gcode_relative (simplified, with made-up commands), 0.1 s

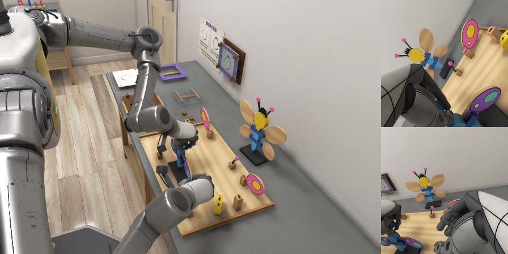R 450 -248 240, 7 76 -64, 100 -9 0, 18, tips 16 33 135, 26 68 136, 6 67 135, -11 43 71. L 521 -28 173, 8 37 -93, -99 13 -4, 0, tips 17 -41 132, 19 -57 133, 8 -50 65, -11 -46 60. Base. Camera 192 -793 901, 33 72 -60, 92 -38 4

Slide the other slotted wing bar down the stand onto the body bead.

T1 G91 G1 X0.0 Y0.0 Z0.0 A0.0 B0.0 C0.0 S18.3
T2 G91 G1 X0.7 Y0.0 Z2.1
